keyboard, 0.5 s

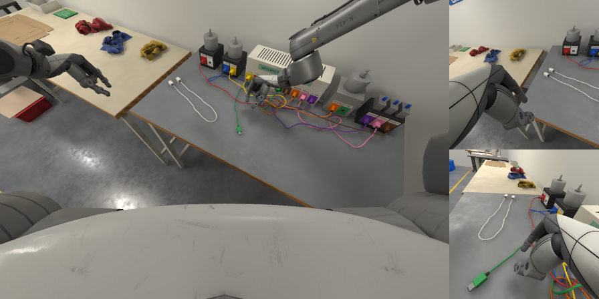R 113 472 481, -38 90 -22, -52 0 86, 13, tips 15 30 134, 17 71 135, 7 47 80, -11 43 71. L -389 340 409, 33 94 9, 26 0 -97, 11, tips 15 -31 135, 17 -70 136, 7 -47 81, -11 -43 72. Base. Head 0 62. Camera 1389, 0 88 47, 100 0 0

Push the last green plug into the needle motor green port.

R> a24 f10 s14 i1 q37
